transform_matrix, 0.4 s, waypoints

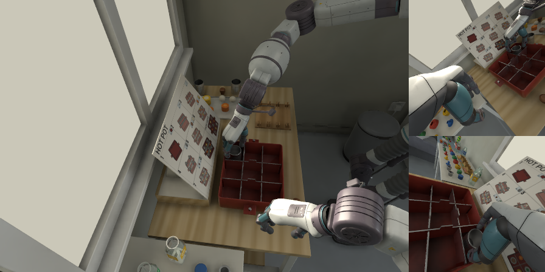R 720 146 83, 0 0 -100, 62 78 0, 40, tips 21 16 153, 21 98 155, 9 55 83. L 549 514 214, 0 0 -100, -97 25 0, 44, tips 21 -26 153, 30 -90 155, 6 -90 154. Base. Camera 654 819 928, 18 -64 -74, -98 -18 -9
right matrix: -0.781 0.625 0.005 0.720 0.625 0.781 -0.002 0.146 -0.005 0.001 -1.000 0.083; gripper: 0.040; thumb: 0.021 0.016 0.153; index: 0.021 0.098 0.155; middle: 0.009 0.055 0.083
left matrix: -0.250 -0.968 0.000 0.549 -0.968 0.250 0.000 0.514 0.000 0.000 -1.000 0.214; gripper: 0.044; thumb: 0.021 -0.026 0.153; index: 0.030 -0.090 0.155; middle: 0.006 -0.090 0.154
base: 0.000 0.000 0.000

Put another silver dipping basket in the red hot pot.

right matrix: -0.781 0.625 0.005 0.724 0.625 0.781 -0.002 0.097 -0.005 0.002 -1.000 0.116; gripper: 0.044; thumb: 0.021 0.015 0.153; index: 0.021 0.102 0.155; middle: 0.009 0.054 0.092
left index: 0.030 -0.090 0.154
